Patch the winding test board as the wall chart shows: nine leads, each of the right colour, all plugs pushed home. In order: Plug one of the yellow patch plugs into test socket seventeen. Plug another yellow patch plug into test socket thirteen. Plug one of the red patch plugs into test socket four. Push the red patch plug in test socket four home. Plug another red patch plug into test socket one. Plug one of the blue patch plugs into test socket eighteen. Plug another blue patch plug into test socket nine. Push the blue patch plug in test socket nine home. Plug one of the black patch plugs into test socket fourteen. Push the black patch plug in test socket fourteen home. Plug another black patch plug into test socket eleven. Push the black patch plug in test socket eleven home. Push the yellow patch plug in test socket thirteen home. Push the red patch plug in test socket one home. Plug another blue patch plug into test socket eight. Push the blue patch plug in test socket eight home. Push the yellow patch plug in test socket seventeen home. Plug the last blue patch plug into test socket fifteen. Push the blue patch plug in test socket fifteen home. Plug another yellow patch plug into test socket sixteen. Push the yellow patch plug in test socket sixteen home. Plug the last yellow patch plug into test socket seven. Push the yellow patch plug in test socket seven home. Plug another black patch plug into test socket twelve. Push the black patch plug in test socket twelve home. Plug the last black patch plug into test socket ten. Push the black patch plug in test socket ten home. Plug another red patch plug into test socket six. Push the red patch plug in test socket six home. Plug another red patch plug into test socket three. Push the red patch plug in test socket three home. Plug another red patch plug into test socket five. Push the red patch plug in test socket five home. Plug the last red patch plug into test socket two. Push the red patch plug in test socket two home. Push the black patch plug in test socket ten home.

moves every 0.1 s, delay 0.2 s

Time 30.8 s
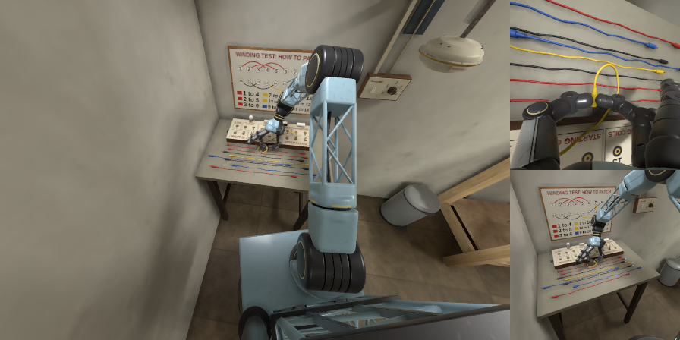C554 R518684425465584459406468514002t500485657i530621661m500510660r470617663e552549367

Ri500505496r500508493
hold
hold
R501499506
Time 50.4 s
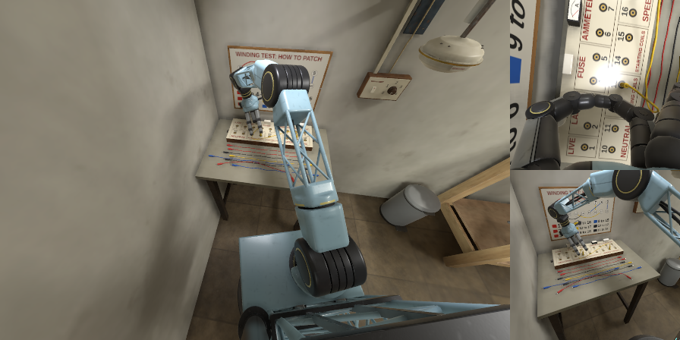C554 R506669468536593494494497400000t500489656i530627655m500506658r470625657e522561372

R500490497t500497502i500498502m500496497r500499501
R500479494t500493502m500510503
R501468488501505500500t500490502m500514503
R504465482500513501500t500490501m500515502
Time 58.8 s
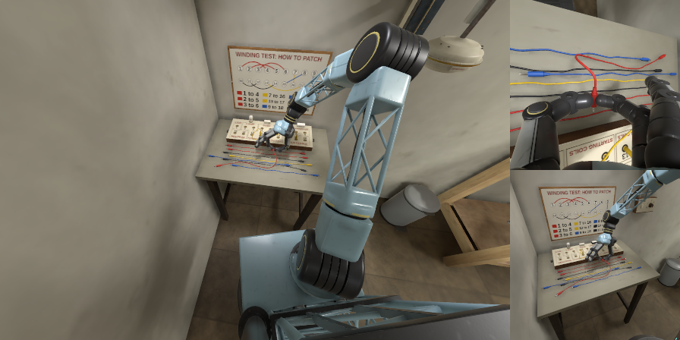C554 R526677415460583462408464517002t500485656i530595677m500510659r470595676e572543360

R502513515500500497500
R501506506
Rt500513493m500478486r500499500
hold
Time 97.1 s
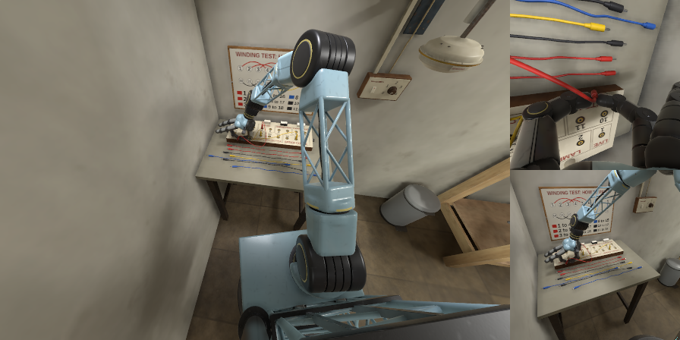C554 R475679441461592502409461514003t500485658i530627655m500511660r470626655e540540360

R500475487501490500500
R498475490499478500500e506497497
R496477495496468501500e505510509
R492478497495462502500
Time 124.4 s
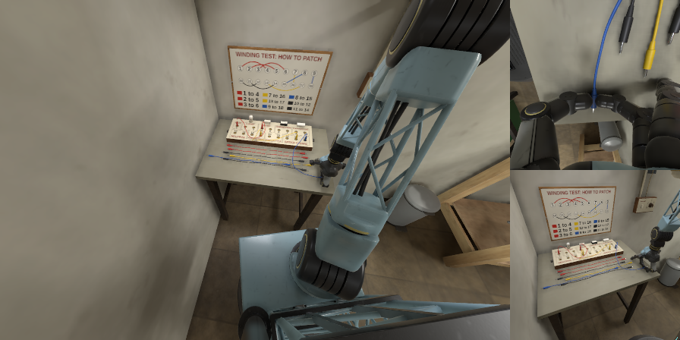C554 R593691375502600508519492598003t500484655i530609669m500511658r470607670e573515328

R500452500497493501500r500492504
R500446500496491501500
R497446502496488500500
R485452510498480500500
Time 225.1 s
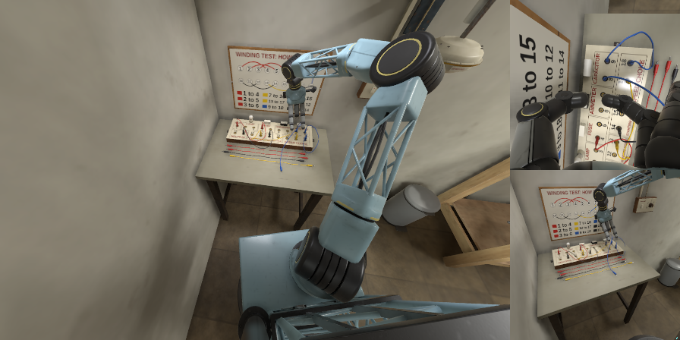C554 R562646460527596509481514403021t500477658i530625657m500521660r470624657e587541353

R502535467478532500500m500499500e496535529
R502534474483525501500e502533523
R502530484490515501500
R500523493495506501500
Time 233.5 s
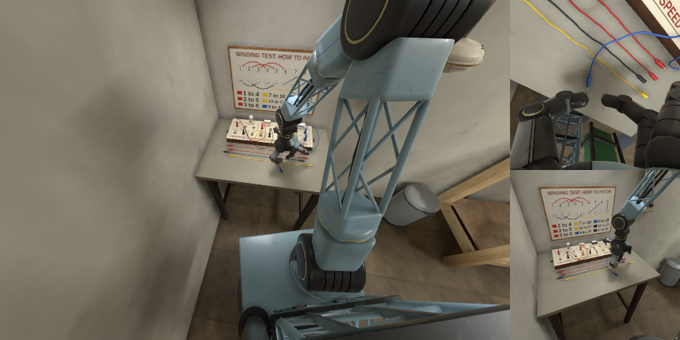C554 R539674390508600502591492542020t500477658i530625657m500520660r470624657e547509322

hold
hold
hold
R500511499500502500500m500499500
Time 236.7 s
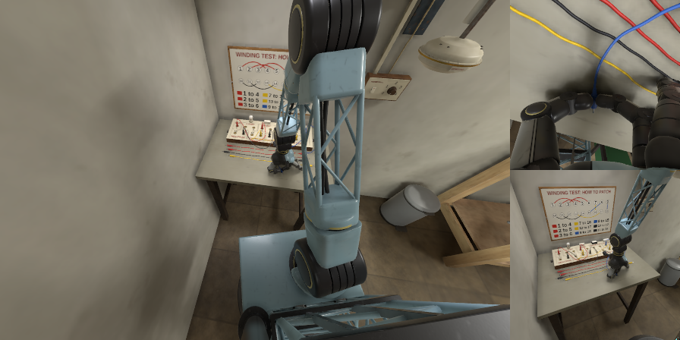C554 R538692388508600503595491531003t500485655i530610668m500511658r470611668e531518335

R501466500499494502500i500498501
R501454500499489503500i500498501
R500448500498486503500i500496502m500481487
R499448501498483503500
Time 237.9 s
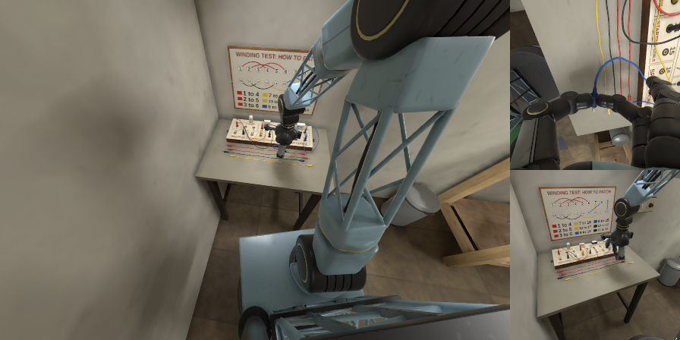C554 R535655394502599511515489598003t500485656i530594676m500511659r470605672e546502307

R497497508505466501500
R497498508505469502500
R498499509504472503500
R498501509502475505500
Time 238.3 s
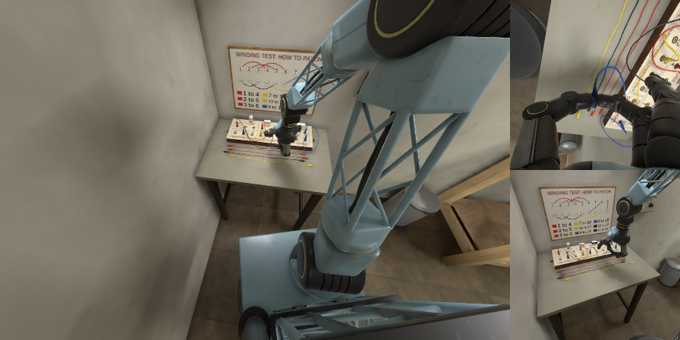C554 R534654397495598517471482594003t500485656i530594676m500511659r470605672e551502306

R499503510500479507500
R500505511499481508500
R499504511499480509500
R499505513497478510500
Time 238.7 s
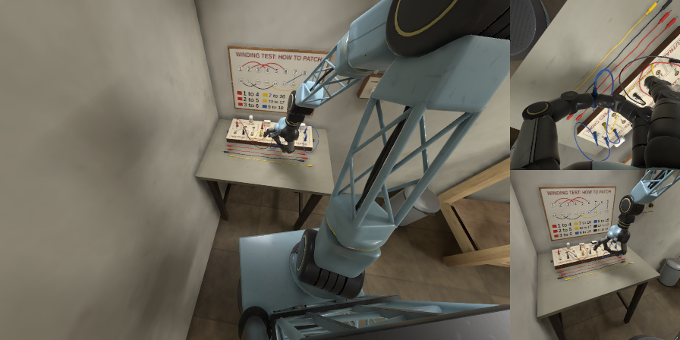C554 R533654401481597514443477579003t500485656i530594676m500511659r470605672e560505311

R501507516495475511500
R500509518493472512500e530530542
R500510519491470513500e513534550
R498511521490467512500e497538558
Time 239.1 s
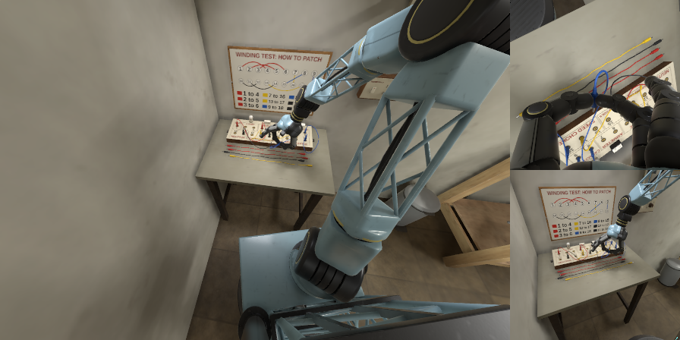C554 R532657407464593498421471555003t500485656i530594676m500511659r470605672e574514325

R499517523489468510500e486543562
R500528523490473506500e476547562
R500538521492481502500e474546554
R500544518495491498500e481539541
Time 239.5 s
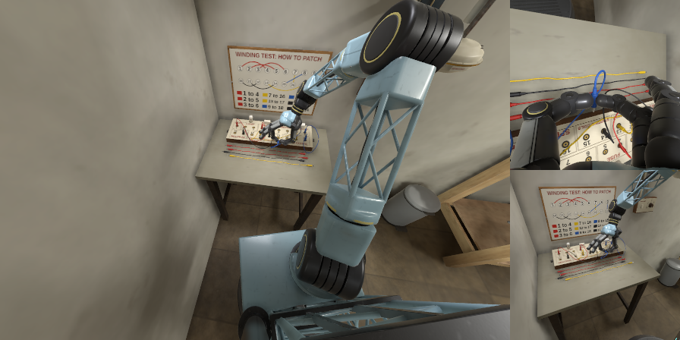C554 R532666417460584464409463517003t500485656i530594676m500511659r470605672e570532350

R502542514498498496500e490531528
R502532509e494521518
R501521506501500498500t500513493m500479487e496513510
R500510503501500498500e498505504
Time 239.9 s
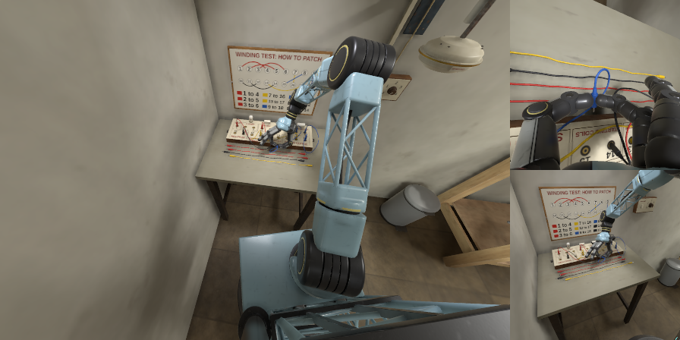C554 R532682422464584459407467514003t500485656i530594676m500511659r470605672e565546364

hold
hold
hold
Rt500514493i500509496m500478486r500506496
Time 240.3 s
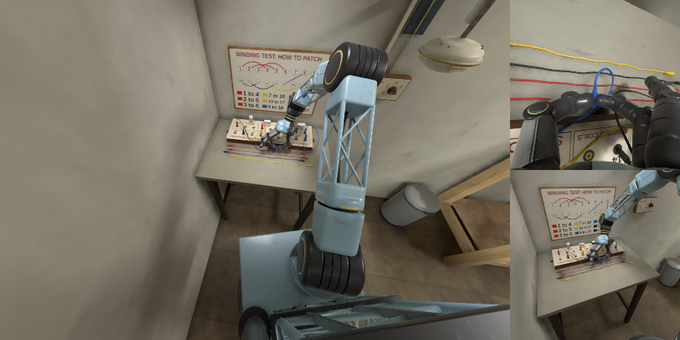C554 R532683423465584459406468514002t500486657i530594676m500511659r470605672e565547365

Ri500514493r500510493
Ri500514492r500510493
Rt500513492i500513492r500510493
Ri500513491r500509493
Ri500512492r500507494
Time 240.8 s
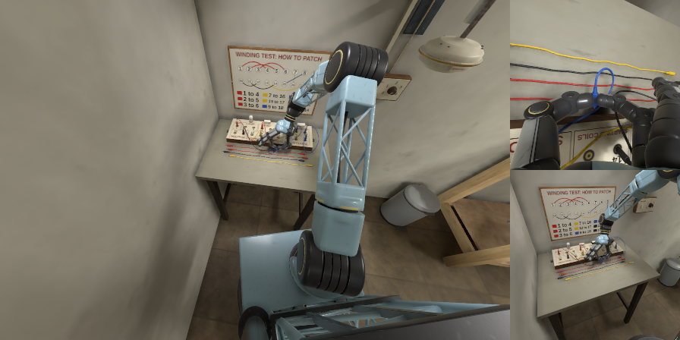C554 R532683423465584459406468514002t500486657i530609668m500511660r470616665e565547365

Ri500509493r500505496
Ri500507494r500505496
hold
hold
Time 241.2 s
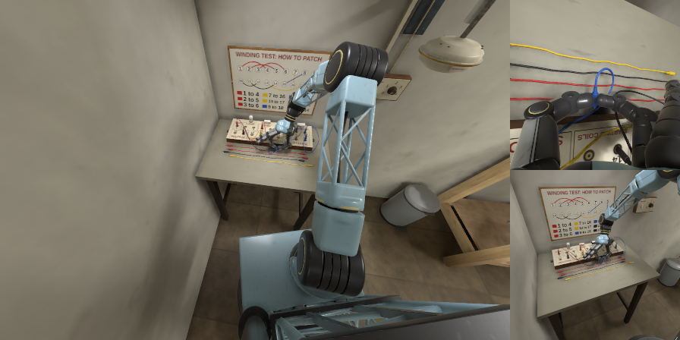C554 R532683423465584459406468514002t500486657i530622659m500511660r470623659e565547365

R501499506
R503498513501500500500
R504496513503501501500
R505493510505502503500
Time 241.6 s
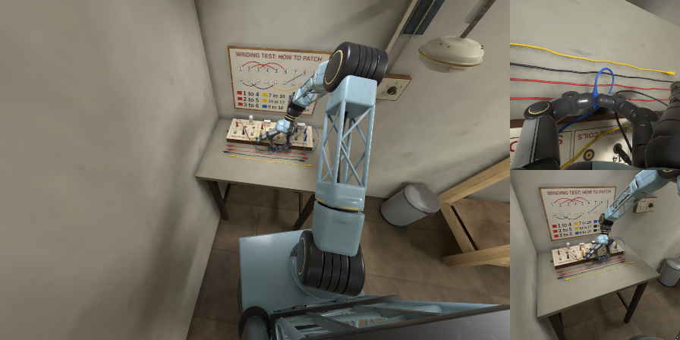C554 R533683425465584459406468514002t500486657i530625657m500511660r470623659e565548366

R505491510507503503500
R505493510509503502500
R503494507513505501500
R502495504515506500500
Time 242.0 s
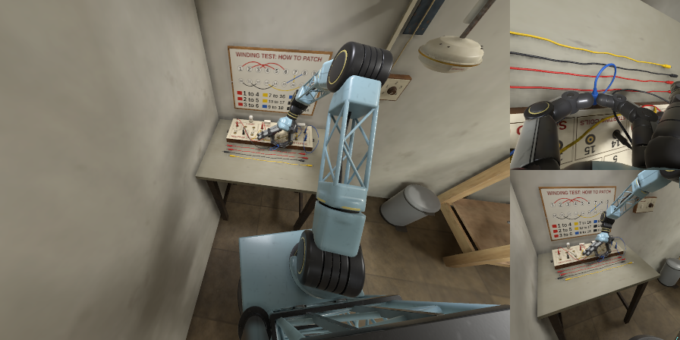C554 R535681429461587469408463514003t500486658i530625657m500512661r470623659e568545363

R502496503515506499500
R501497503514506499500
R500497502513505498500
R501497502511504498500
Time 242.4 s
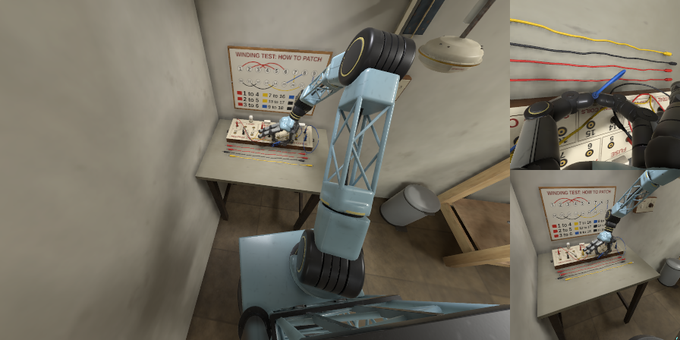C554 R535679431460591491409461514003t500486658i530625657m500512661r470623659e571536354

R501499501507503499500
hold
hold
R500500501
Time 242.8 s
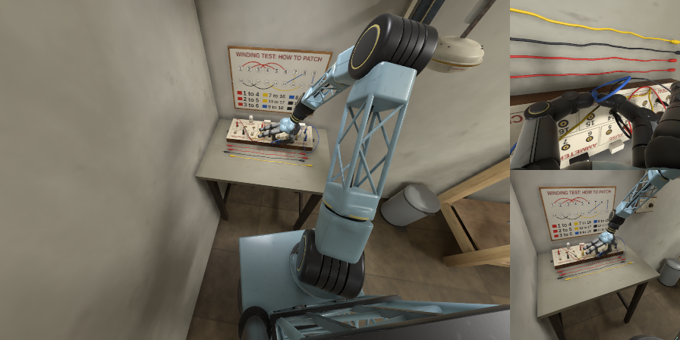C554 R536679432461592502409462514003t500486658i530625657m500512661r470623659e571531350

R500498500
R501492495501500500500
R502484490501499499500
R500471488500492500500
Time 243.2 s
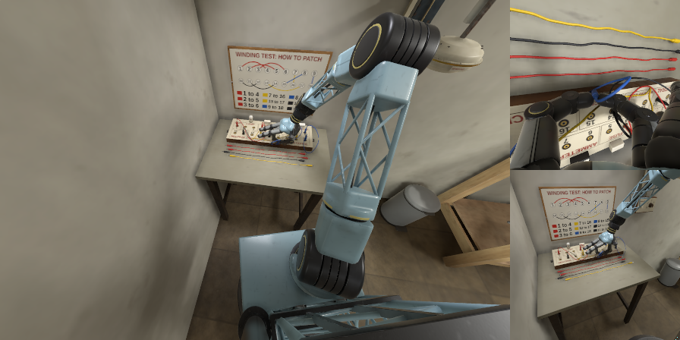C554 R536678431461592502409462514003t500486658i530625657m500512661r470623659e571530348

R495463490497483502500
R492461496493473503500
R489464505491465502500
R488474517491460498500
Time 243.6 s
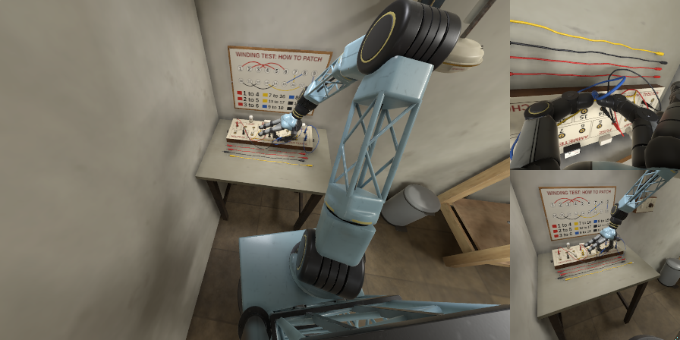C554 R535665427461592495408460498003t500486658i530625657m500512661r470623659e571526344

R489484526492458493500
R493496534494465487500
R496505538497473481500
R499514536501482478500
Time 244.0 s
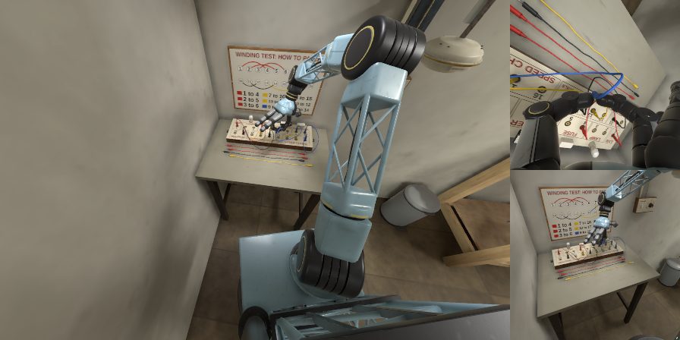C554 R531655434478591466421462451003t500486658i530625656m500512661r470623659e563540359

R500524531505491477500
R502527522507497481500
R501524513506499486500
R501515506505500492500
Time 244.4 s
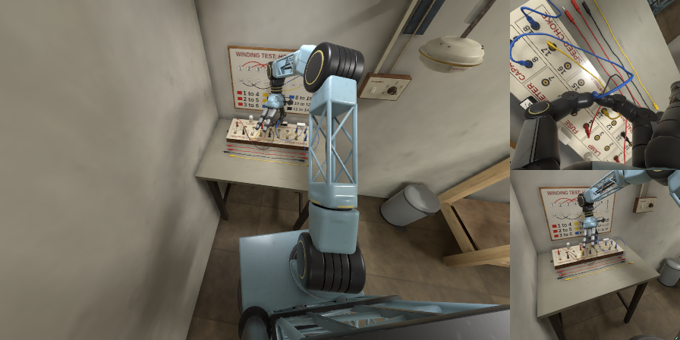C554 R532664450515593468426489434003t500486658i530625656m500512661r470623659e547551369

R500506502
R501501500501500499500
hold
hold
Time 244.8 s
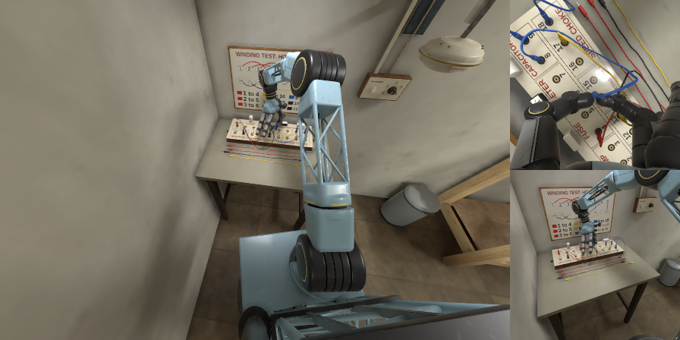C554 R532667452522593472425497434003t500486658i530625656m500512661r470623659e543552370

hold
hold
R505503494497500498500
R510507489494500496500
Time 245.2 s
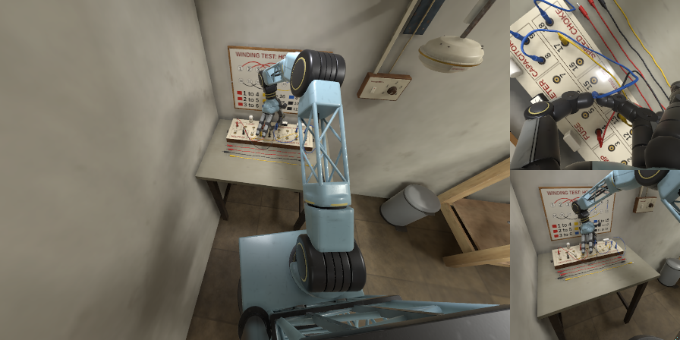C554 R533668451522593471425498434003t500486658i530625656m500512661r470623659e543552370

R509514490494500496500
R506517494496500497500
R503516497
R502513499
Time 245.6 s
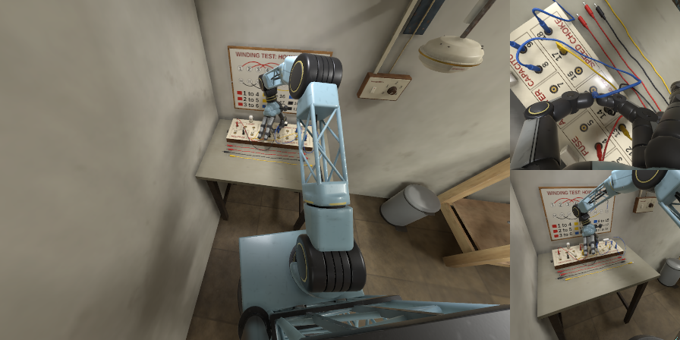C554 R536673447527590465425496434003t500486658i530625656m500512661r470623659e542556372

R501510500
R500507500
R500503500
hold
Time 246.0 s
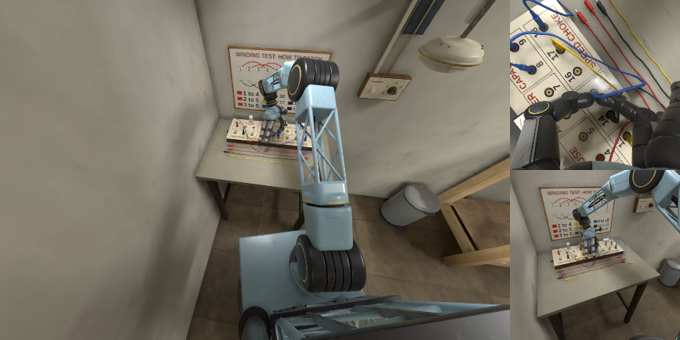C554 R536677447527589464425496434003t500486658i530625656m500512661r470623659e542558373

hold
R500501499
R500502499
R500505500
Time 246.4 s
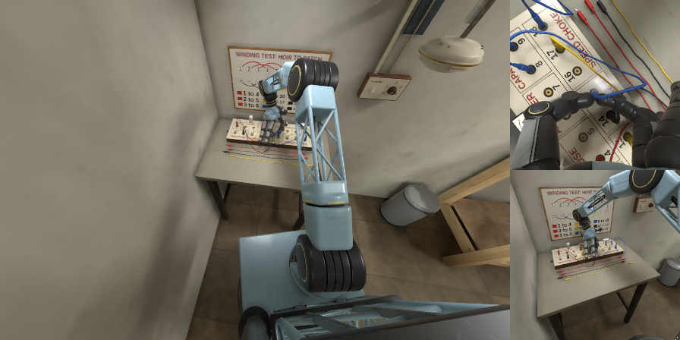C554 R536677447527590465425496434003t500486658i530625656m500512661r470623659e542558373

R500507500
R500506500
hold
hold
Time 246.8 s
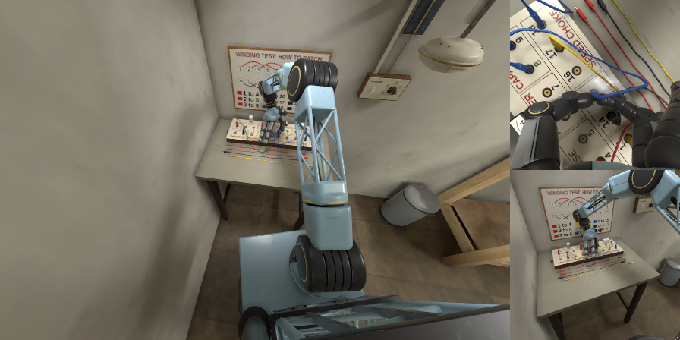C554 R536678447527590465425497434003t500486658i530625656m500512661r470623659e542559374

R500501500t500499500m500501499
R500499500t500495500m500505499
Rt500492500m500508499
Rt500492500m500509499
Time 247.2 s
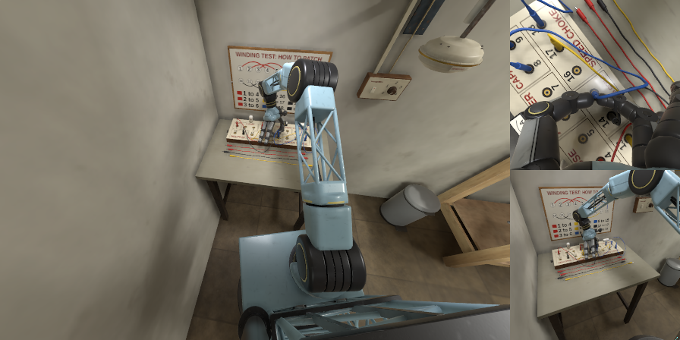C554 R536678447527590465425496434005t500485658i530625656m500513660r470623659e542559374

Rt500496500m500507500
R500499499500499501500t500499500
R501496498499498504500t500501500
R501493498499498508500
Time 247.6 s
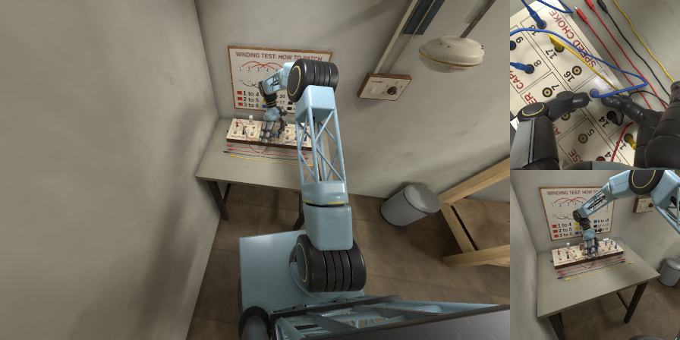C554 R536678447527590465425496434020t500478658i530625656m500522659r470623659e542559373

R501492498499498510500m500498500
R501493497499497509500m500497500
R501496498
R501499500500500502500
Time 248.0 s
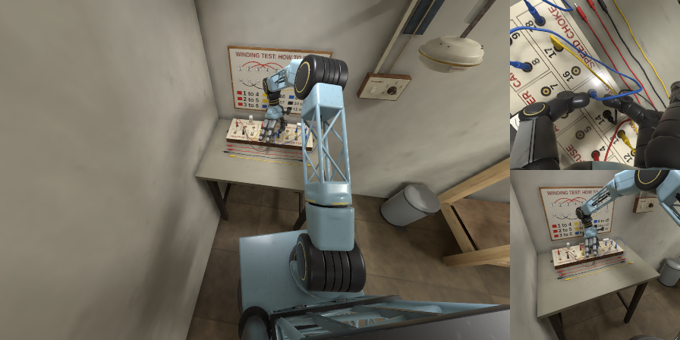C554 R536675446516592464430485430018t500479658i530625656m500520660r470623659e548556372

hold
R500500500m500499501
Rt500501500
Rt500504500m500496500
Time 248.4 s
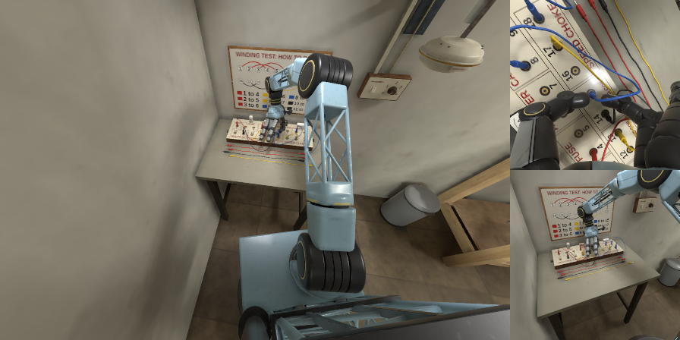C554 R537675446515592464429485431017t500479658i530625656m500519660r470623659e550556372

Rm500495500
Rt500504500m500495500
Rt500504500m500495500
Rt500504500m500495500
Rt500499500m500495500
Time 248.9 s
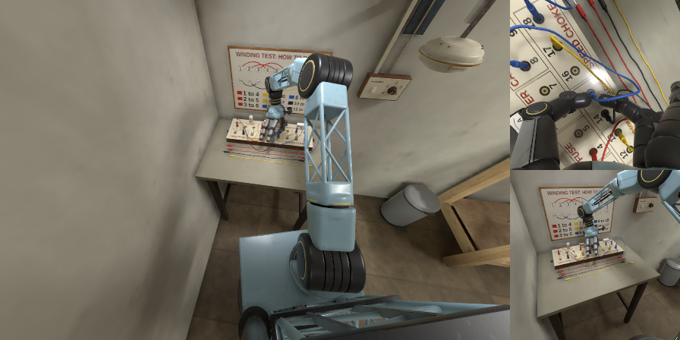C554 R537675446515592464429485431008t500483658i530625656m500514660r470623659e550556372

Rt500500499m500499499
Rt500506496i500497503m500490494r500499500
Rt500512493i500495505m500483489r500496503
Rt500515491i500493506m500478485r500493506
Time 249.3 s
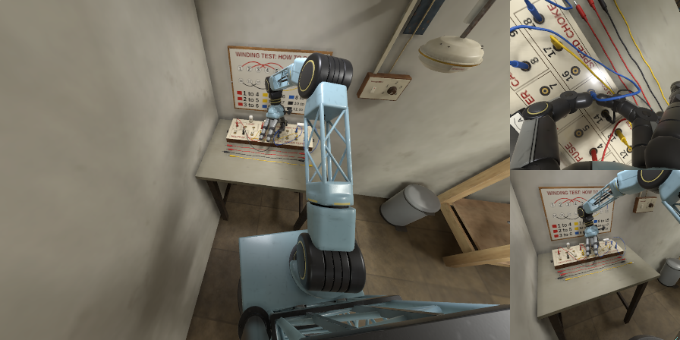C554 R537675446515592464429485431004t500484658i530624657m500511660r470622659e550556372

Rt500515491i500492506r500494505
Rt500516491i500492506r500495504
R499502499i500492506r500495503
R499505499i500492505m500478486r500496503
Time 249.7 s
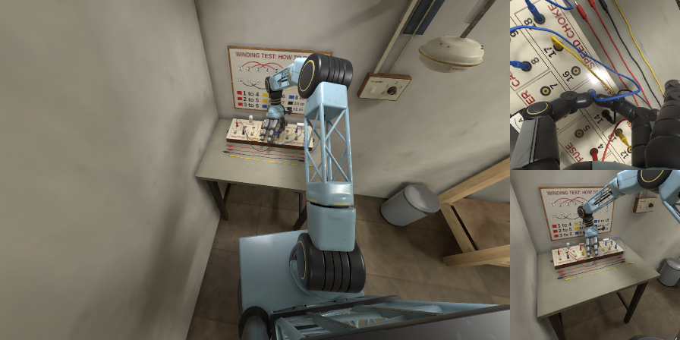C554 R537675446515592464429485431002t500484658i530615664m500510659r470613667e549555372

R499508499i500492505r500498501
R499510498i500492505
R499511498i500492505
R499512498i500492505
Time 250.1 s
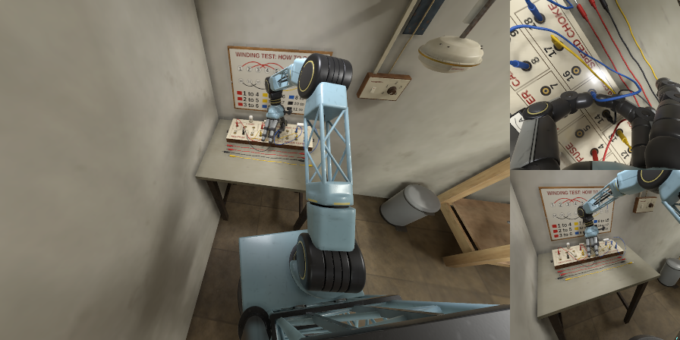C554 R537676447515592465429485431002t500484658i530606671m500510659r470605672e549556372

hold
hold
R499504498t500514492i500501499m500480488r500504498
R499499498t500506496i500512493m500492494r500513491
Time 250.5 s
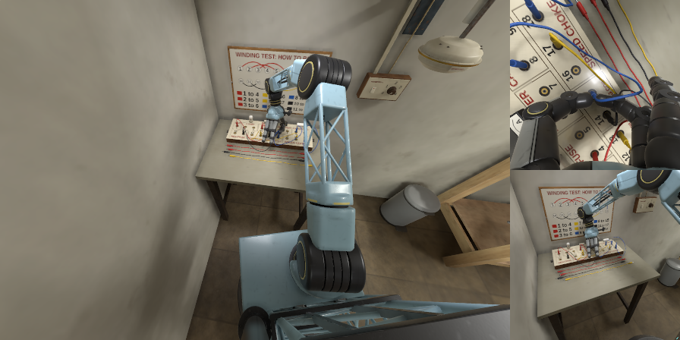C554 R537677447516592465429486431002t500484658i530598675m500510659r470603673e549556372

Rt500496500i500520487m500506499r500519486
R499499499t500493501m500511501r500513490
Rt500492501i500514489m500513502r500508494
R500498500500500500500t500495500i500510492m500508502r500506495
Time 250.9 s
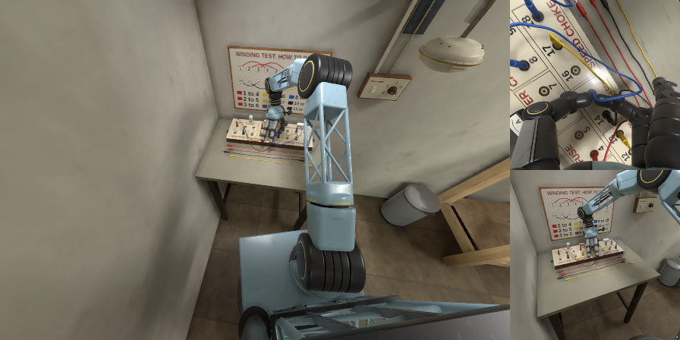C554 R536676446515592464429485431009t500482658i530615665m500514659r470619662e549556372

R500493501504500496500t500498499m500502500
R500485503508500492500r500503497
R499476505512500488500
R501470507515500487500r500502498
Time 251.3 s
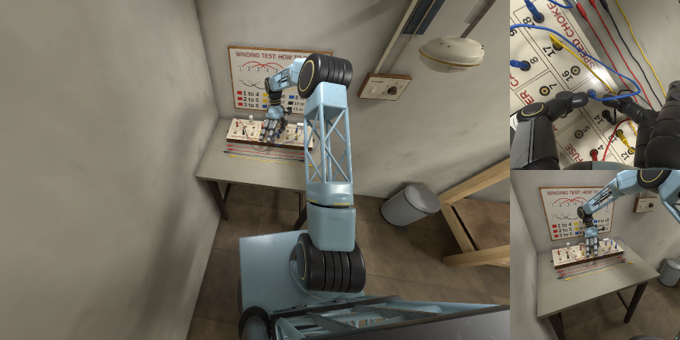C554 R536674447519593468429490430021t500477658i530625657m500521660r470623659e546552369

R504458511516499491500r500504497
R506447514516498497500
R498443510515495502500r500502498
R482447500513492505500
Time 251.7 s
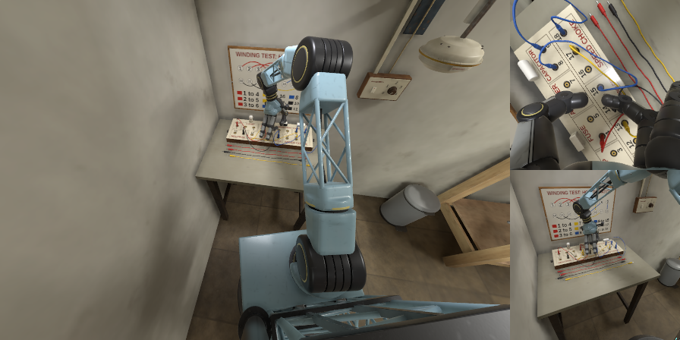C554 R538659451532594488430516431021t500477658i530625657m500521660r470624658e542537358

R459470483506489508500
R443495469499487509500
R435508463496486509500
R432508460495486509500
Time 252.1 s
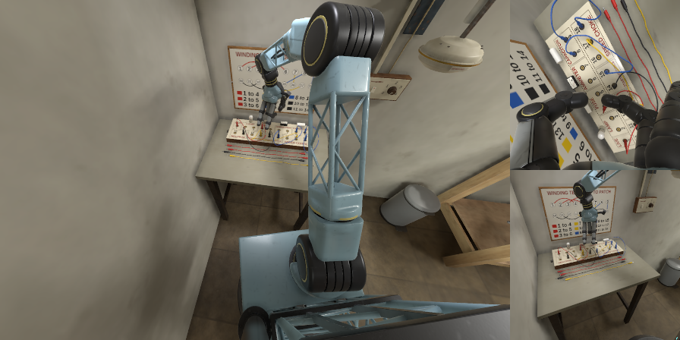C554 R526642449524597505437519425020t500477658i530625657m500520660r470625657e541524345

R432508459494486509500
R433510460494487509500
R434512461493487509500
R436515462493487509500
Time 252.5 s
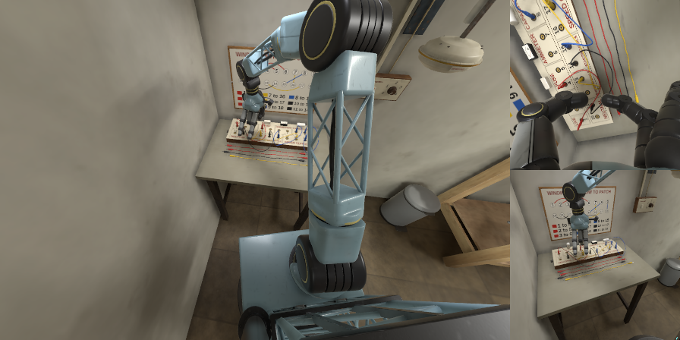C554 R497645431511599502453507412020t500477658i530625657m500520660r470625657e538521340

R445529468494489508500
R457544475495492506500
R474552486496495504500
R488551494
